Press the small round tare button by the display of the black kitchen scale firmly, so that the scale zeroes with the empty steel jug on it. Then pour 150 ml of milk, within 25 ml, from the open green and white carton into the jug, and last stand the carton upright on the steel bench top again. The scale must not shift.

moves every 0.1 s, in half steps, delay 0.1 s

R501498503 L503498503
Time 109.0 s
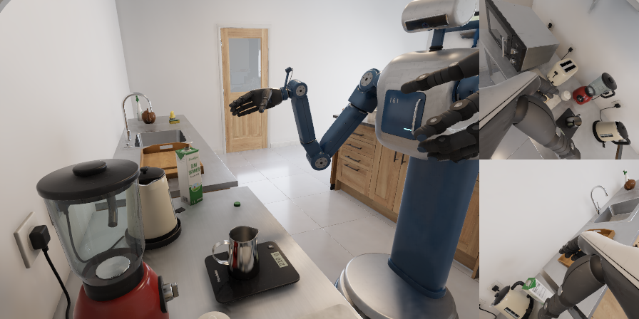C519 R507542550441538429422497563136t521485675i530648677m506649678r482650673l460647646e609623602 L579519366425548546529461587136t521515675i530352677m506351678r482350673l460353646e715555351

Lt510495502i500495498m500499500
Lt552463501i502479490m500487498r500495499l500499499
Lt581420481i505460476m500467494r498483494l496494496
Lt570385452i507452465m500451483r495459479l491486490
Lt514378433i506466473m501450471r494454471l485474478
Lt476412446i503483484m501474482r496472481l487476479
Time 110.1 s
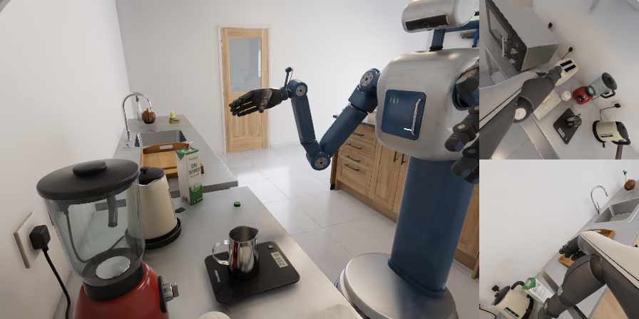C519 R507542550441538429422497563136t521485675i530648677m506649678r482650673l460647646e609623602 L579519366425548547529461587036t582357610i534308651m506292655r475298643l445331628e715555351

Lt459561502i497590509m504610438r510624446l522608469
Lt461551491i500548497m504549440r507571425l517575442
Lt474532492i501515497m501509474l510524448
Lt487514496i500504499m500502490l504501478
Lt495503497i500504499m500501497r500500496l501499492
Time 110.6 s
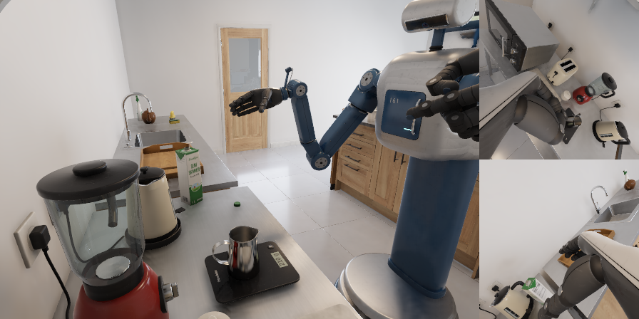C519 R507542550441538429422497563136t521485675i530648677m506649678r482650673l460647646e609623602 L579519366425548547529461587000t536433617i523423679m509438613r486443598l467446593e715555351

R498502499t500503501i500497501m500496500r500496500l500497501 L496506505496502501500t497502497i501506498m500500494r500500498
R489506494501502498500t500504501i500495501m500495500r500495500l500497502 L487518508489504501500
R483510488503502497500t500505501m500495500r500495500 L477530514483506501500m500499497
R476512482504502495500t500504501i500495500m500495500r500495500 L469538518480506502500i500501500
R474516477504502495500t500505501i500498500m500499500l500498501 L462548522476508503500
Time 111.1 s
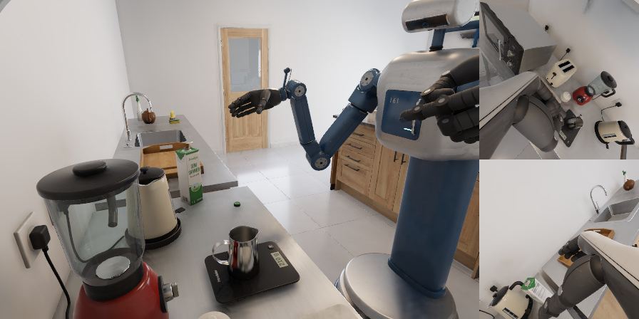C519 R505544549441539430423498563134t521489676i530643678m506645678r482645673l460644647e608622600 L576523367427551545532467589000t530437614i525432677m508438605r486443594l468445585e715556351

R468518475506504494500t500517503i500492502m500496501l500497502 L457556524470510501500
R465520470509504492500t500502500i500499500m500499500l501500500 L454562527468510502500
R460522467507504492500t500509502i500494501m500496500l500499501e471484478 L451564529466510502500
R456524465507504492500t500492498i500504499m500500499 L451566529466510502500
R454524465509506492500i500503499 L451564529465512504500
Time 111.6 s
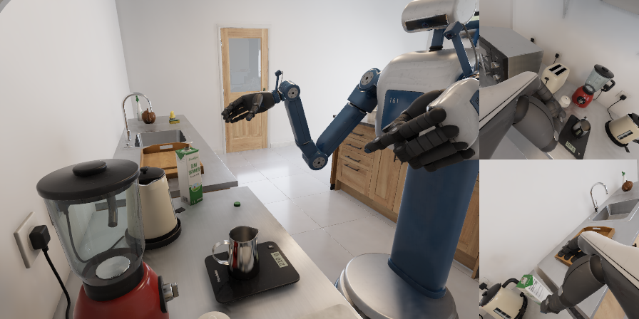C519 R496550541442548434425499566120t521498678i530637679m506640678r482641673l461642649e602619595 L563540372430562537541492591000t530437614i525432677m509438605r486443594l468445585e711561352

R454526465509506492500 L451566529467512504500
R455526463509504492500 L449566528467510504500
R455526463507504492500e471478472 L449566528465510504500
R453524464507506492500 L451566529465512504500
R454526465509506492500 L451566529466512502500
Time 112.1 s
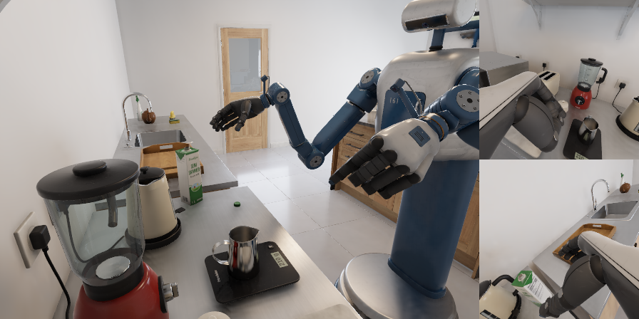C519 R483558530444557440427500569127t521493677i530640678m506641677r482641673l460641649e594614587 L549559378433570523551521583000t530437614i525432677m509438605r486443594l468445585e703571356

R458526466509504492500 L451568529468510502500
R462524467506504494500e473478485 L449568530467510504500e464544527
R465524470504504495500e468472507 L450572533467512504500
R468524475503502497500e474476509 L455572536470510503500
R471522478503502497500e483482495 L460572540476508503500
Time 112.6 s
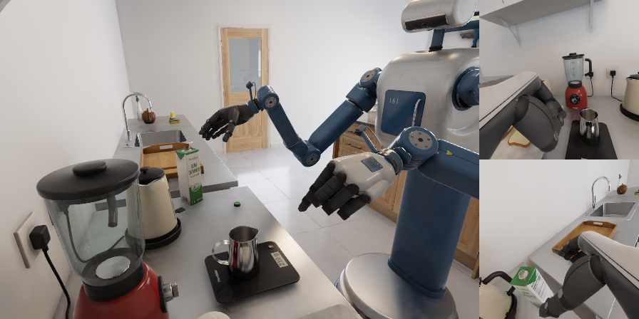C519 R471567521446565447430500572127t521492677i530640678m506641677r482641673l460641649e586608582 L535578384434575508559545567000t530437614i525432677m509438605r486443594l468445585e695581362

R475522480 L468568540484506503500
R477518480503502499500 L477562539491504503500
R480518483 L485554535
R484516484500500500500 L489546534497500501500
R487518488e493494496 L490538531
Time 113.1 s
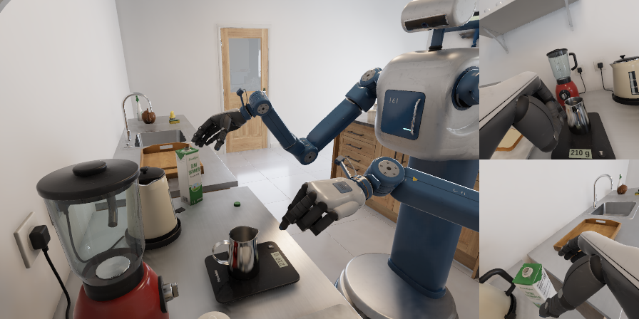C519 R463573514447568450431500573127t521492677i530640678m506641677r482641673l460641649e584605579 L527596394433574502562554557000t530437614i525432677m509438605r486443594l468445585e690593371

R488514492e490492505 L492530525
R492510498e491492508 L497520518
R498502499
hold
hold
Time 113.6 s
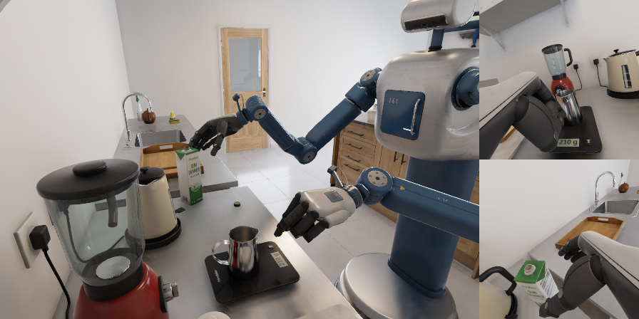C519 R460577512447568449431500573127t521492677i530640678m506641677r482641673l460641649e582604580 L525604399433574501562555556000t530437614i525432677m509438605r486443594l468445585e689599376

L501498503
hold
hold
R503496505 L503496505
hold
hold
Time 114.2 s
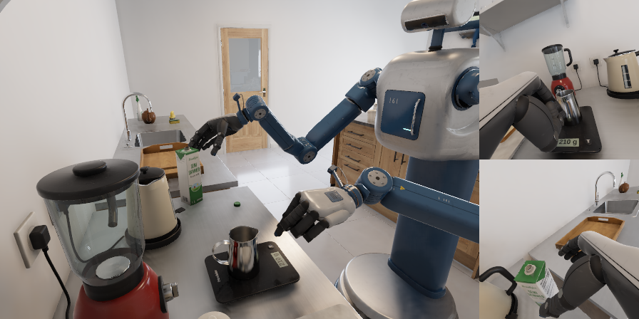C519 R460576512447568449431500573127t521492677i530640678m506641677r482641673l460641649e582604580 L525604399433574501562555556000t530437614i525432677m509438605r486443594l468445585e689599376

hold
L494510519
L489526536e478522524
L488536546e475528532
L488536546e476530536
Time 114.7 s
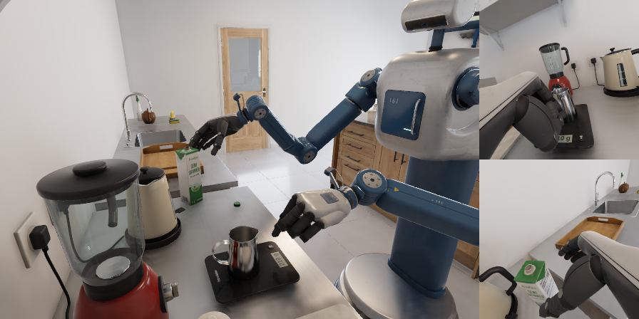C519 R461576512447568449431500573127t521492677i530640678m506641677r482641673l460641649e582604580 L524608404433574501562555556000t530437614i525432677m509438605r486443594l468445585e687602379

L491538537
L494538525
L498534512
L502528507500500500500
L502514501
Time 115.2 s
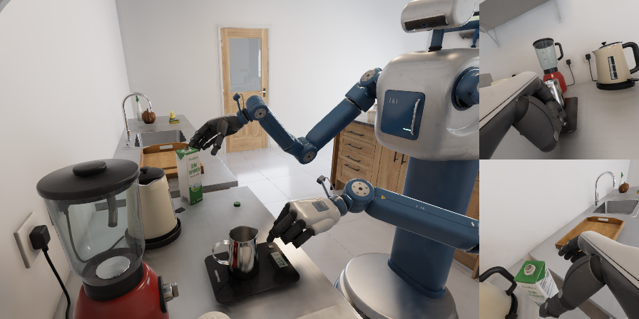C519 R460576512447568449431500572127t521492677i530640678m506641677r482641673l460641649e582604580 L521618411433574501562555556000t530437614i525432677m509438605r486443594l468445585e685608386

L502502501
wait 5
L502496501
hold
hold
hold
L502500501
L504504501
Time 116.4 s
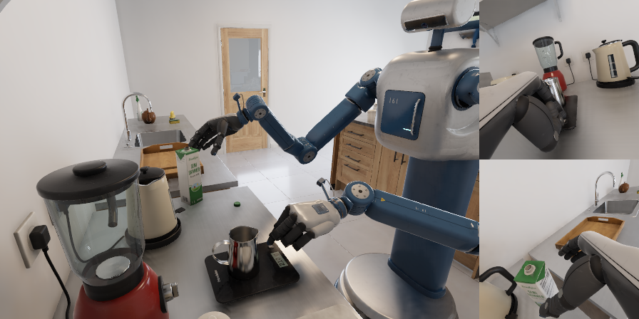C519 R460576512447568449431500572127t521492677i530640678m506641677r482641673l460641649e582604580 L521619411433574501562555556000t530437614i525432677m509438605r486443594l468445585e685609387

L503508503
L501508503
L501510503
L501510503
L501510503
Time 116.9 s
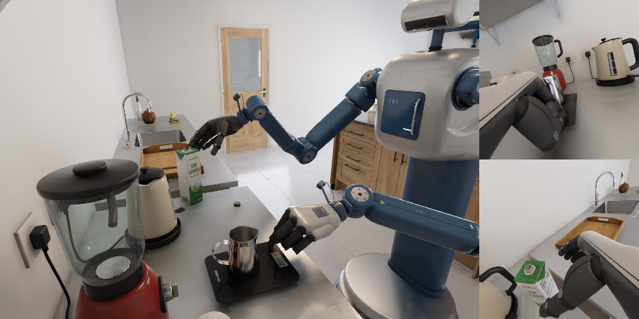C519 R460576512447568449431500572127t521492677i530640678m506641677r482641673l460641649e582604580 L521622411433574501562555556000t530437614i525432677m509438605r486443594l468445585e686610388

L502510501e493500502
L502514501e495500503
L500496500e492502504
L500496500
Li500502499
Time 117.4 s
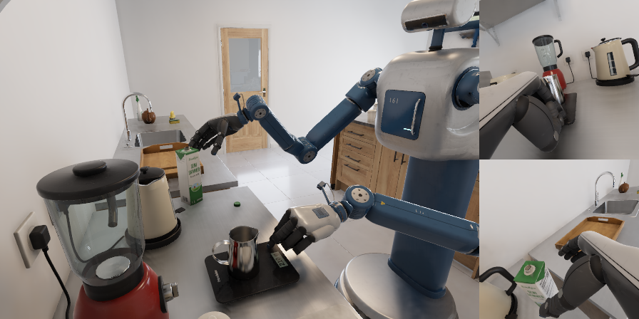C519 R461576512447568449431500573127t521492677i530640678m506641677r482641673l460641649e582604580 L522622411433574501562555556000t530437614i524431677m509438605r486443594l468445585e687610388

hold
hold
Li500503499
L503494503i500502499
L501482503
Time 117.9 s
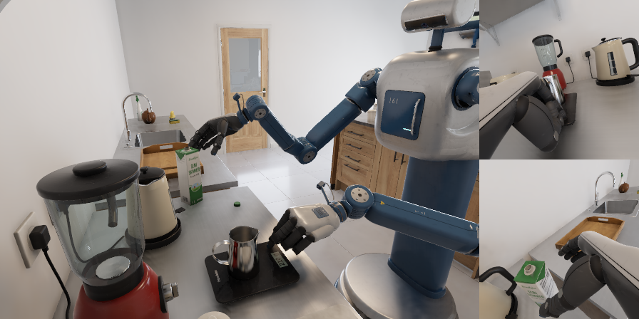C519 R461576512447568449431500572127t521492677i530640678m506641677r482641673l460641649e582604580 L521622411433574501562555556000t530437614i524431677m509438605r486443594l468445585e686611388

L504466501i500503499
L507452498i500503500
L514444496i500502500
L521442492i500498501e498474472
L527448488e505474470
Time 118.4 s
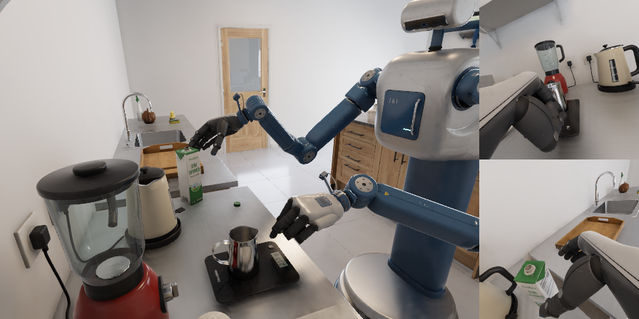C519 R460576512447568449431500572127t521492677i530640678m506641677r482641673l460641649e582604580 L523612410433574501562555556000t530437614i525435676m509438605r486443594l468445585e686608386

L529460486e512478474
L524476491e509486484
L511488497e500492494
hold
hold
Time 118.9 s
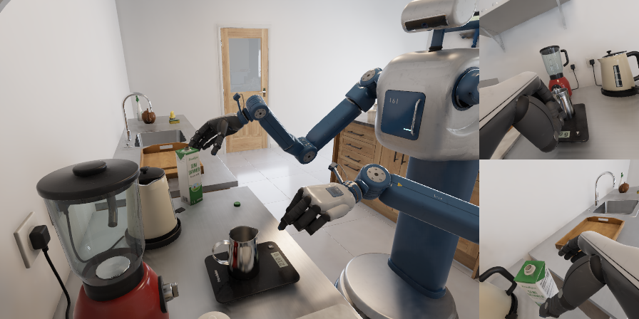C519 R461576512447568449431500572127t521492677i530640678m506641677r482641673l460641649e582604580 L529605407433574501562555556000t530437614i525433677m509438605r486443594l468445585e689603380

hold
hold
R492512491t500502500i500498500m500497500r500498500l500502499 L516490488
R479528479t500505500i500494500m500494500r500495500l500499500 L532484472
R471540466t500508500i500491500m500491500r500492500l501496502e484482499 L544478459
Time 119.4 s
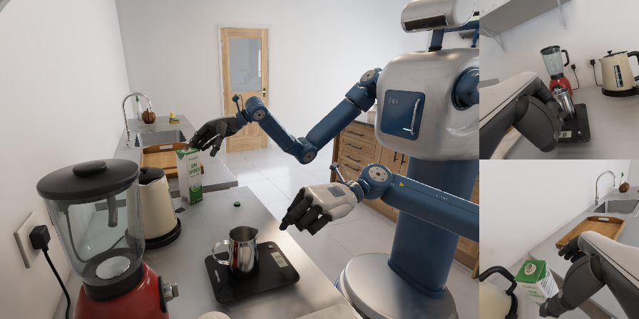C519 R459579511447568449431500572124t521494677i530639678m506639677r482640673l460642648e582604580 L530604406433574501562555556000t530437614i525433677m509438605r486443594l468445585e690603379

R464546461t500510500i500490500m500490500r500490500l501495503e479476502 L551474451
R461550465500502500500t500511500i500490500m500489500r500489500e484482484 L555472446
R463550463t500511500i500490500m500489501r500489500l500496502e483480482 L557470447
R465544466499502502500t500511500i500490500m500489500r500489500l500494502e478474491 L554470450
R469540471t500510500i500489500m500489500r500490500l500494503e484478484 L550474455
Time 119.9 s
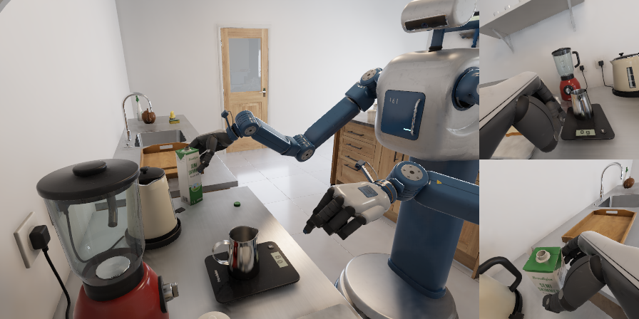C519 R449592500447569450431500573092t522510677i530623678m506622678r482624673l461636652e579600578 L544597392433574501562555556000t530437614i525433677m509438605r486443594l468445585e706592368

R474534477t500510500i500489500m500489500r500489500l500493503e488484477 L544478461
R479530481t500509500i500489500m500489500r500489500l500492502e486482483 L539480464
R484522484t500509500i500489500m500489500r500489500l500490501e483480493 L532482470
R487516489t500498500i500501500m500501500r500494500l500490500e483480495 L526484479
R493508496500502500500t500508499i500496499m500498499r500495500l500491499e490486493 L514488488
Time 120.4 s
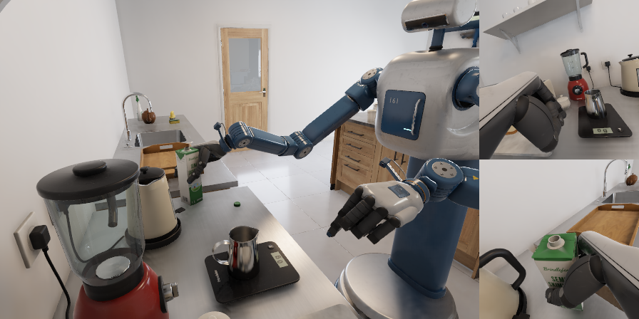C519 R442601493446568450432500573061t522523677i530605678m506606678r482607673l461620656e575595575 L555592381433574501562555556000t530437614i525433677m509438605r486443594l468445585e719578361

Rt501525495i500487497m500493498l500491499
Rt503539491i499478496m500487497r500495499l500490500
Rr500494499l500491500
Rt501530492i500489498m500485497r500492498l500492500
Ri500492499m501485497l500492500
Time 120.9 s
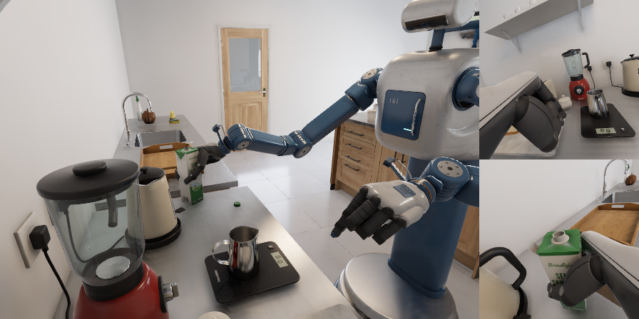C519 R441602493446568451432500574041t523535675i529591675m505604677r482606673l461605655e574594575 L556592380433574501562555556000t530437614i525433677m509438605r486443594l468445585e722575359

Rt500530492i500492499m501485497r501492498l500499500
Rr501493499l501499500 L503498503
hold
hold
hold
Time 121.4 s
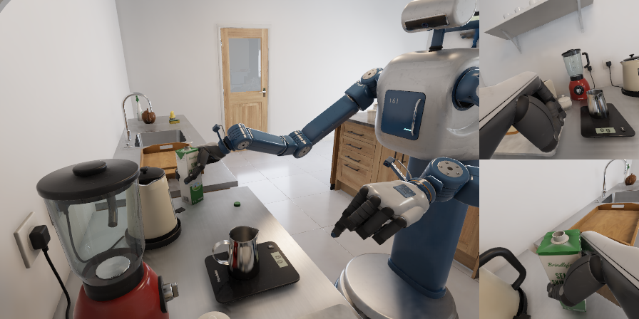C519 R441602493446568451433500574041t524534675i529590676m506602677r482604672l461603655e574594575 L556592380433574501562555556000t530437614i525433677m509438605r486443594l468445585e722575359

hold
Rt498531491r501493499
L501496503
R501496503
hold
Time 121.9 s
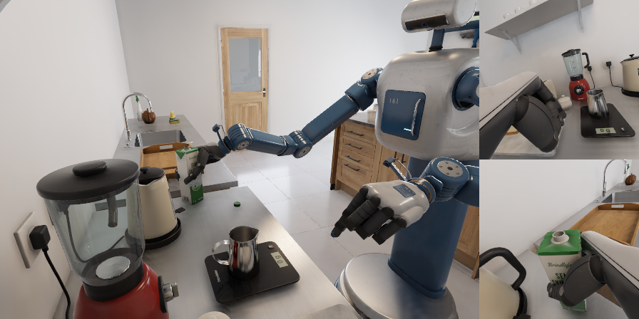C519 R441602493446568451433500574040t523534675i529590676m506602678r482604673l461603655e574594575 L556592380433574501562555556000t530437614i525433677m509438605r486443594l468445585e722575359

hold
R505482506
R507466504500498500500
R512444495502494501500
R522432484506490500500
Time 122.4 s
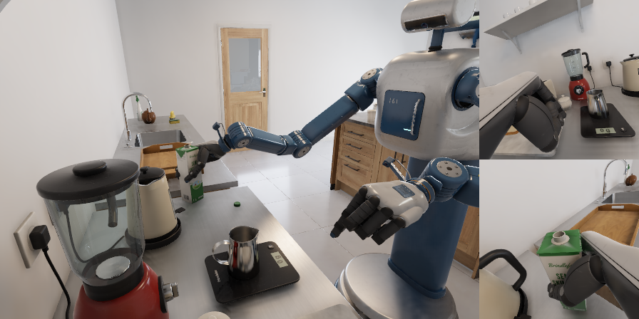C519 R442599493446568450432500573040t522534675i529590676m506603678r482605673l461604655e574594575 L555592380433574501562555556000t530437614i525433677m509438605r486443594l468445585e722575359

R532434466513482500500
R536450451517474499500e480470492
R537468442519472500500e480472490
R538480441520470498500t498530492i500494499m500485496e485476487
R541488437520468498500e488478486
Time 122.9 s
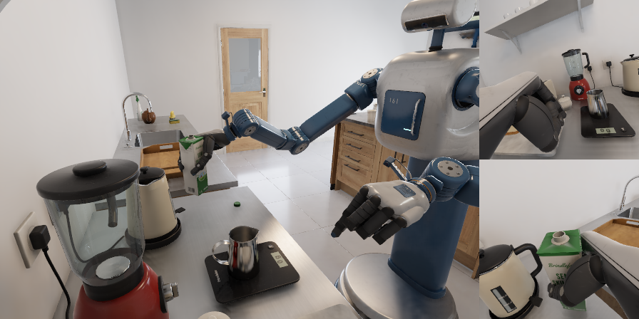C519 R452588478458576450417490555041t522534675i529590676m506602678r482605673l461604655e570588574 L556592380433574501562555556000t530437614i525433677m509438605r486443594l468445585e722575359

R540484439519468500500e486476483
R543486442521468500500e487476481
R544488440521468498500e486474479
R544488440520468498500e484470476
R542488440520468498500e486470472
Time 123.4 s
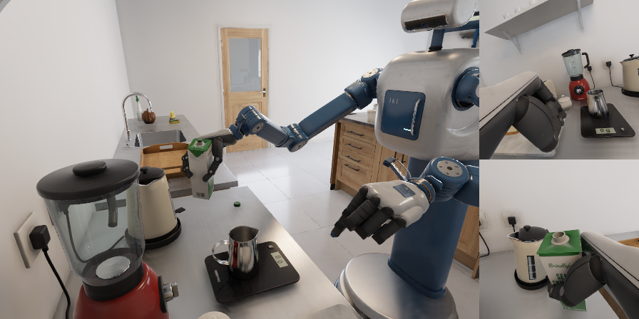C519 R462587463470584454406483529041t522534675i529590676m505602678r482605673l461604655e567584571 L556592380433574501562555556000t530437614i525433677m509438605r486443594l468445585e722575359

R536488440519468500500e485466468
R531490441521468500500e485462462
R525492441521468500500e487458456
R520492437521468500500e486454450
R513494437519470500500e488452444
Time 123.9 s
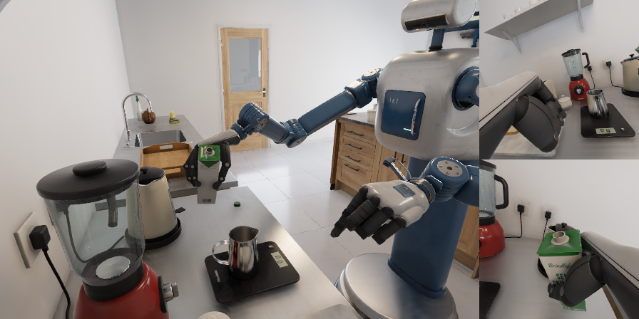C519 R471587445483591463402480496041t522534675i529590676m505602678r482605673l461604655e564576564 L556592380433574501562555556000t530437614i525433677m509438605r486443594l468445585e722575359

R513494439519470500500e489448440
R512492441521470500500
R514492442520470502500
R514492448518472502500
R512494454516474501500
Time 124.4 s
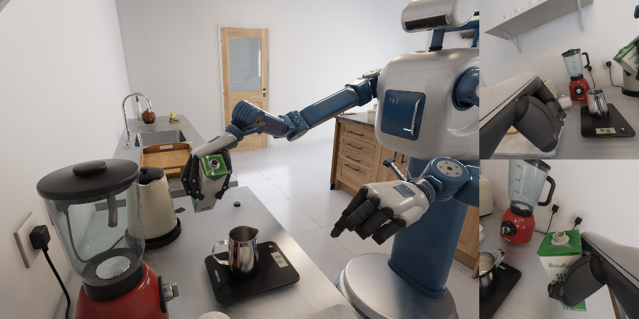C519 R474589429493597477408485465041t522534675i529590676m505602678r482605673l461604655e562564550 L556592380433574501562555556000t530437614i525433677m509438605r486443594l468445585e722575359

R511492459516476503500
R511494464514478502500e505446445
R510492469512482502500e505444449
R507492477510486501500e509450452
R508490482508488502500e509458457
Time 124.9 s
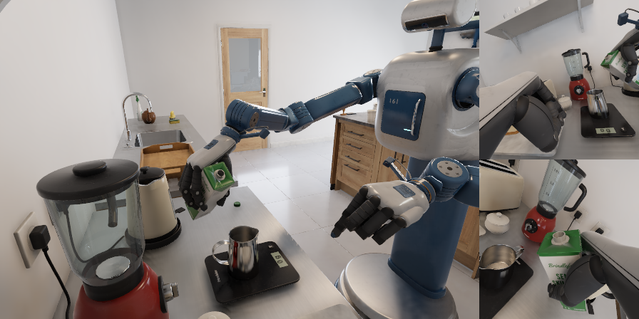C519 R477590418497599488417491445041t522534675i529590676m505602678r482605673l461604655e563552537 L556592380433574501562555556000t530437614i525433677m509438605r486443594l468445585e722575359

R506490487508490502500e512462462
R506490495e509472471
Rt498530492m501485495l502499500e508486482
hold
R503490505501500503500
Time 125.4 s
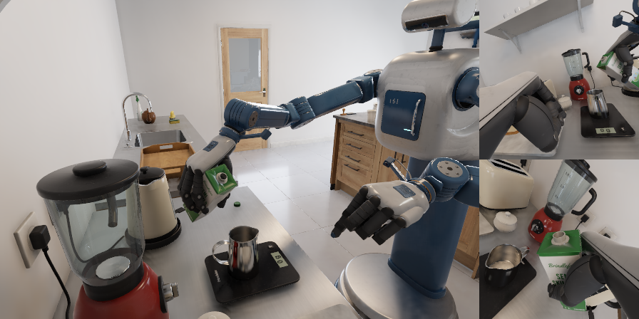C519 R477590415497600492421493440041t522534675i530590676m506602678r482605673l461604655e564546532 L556592380433574501562555556000t530437614i525433677m509438605r486443594l468445585e721575359

R503492503503500503500
R504496499506500508500l501500500e508486482
R507500498507500511500
R507506498510500516500e505484483
R507510498513502519500e506478481
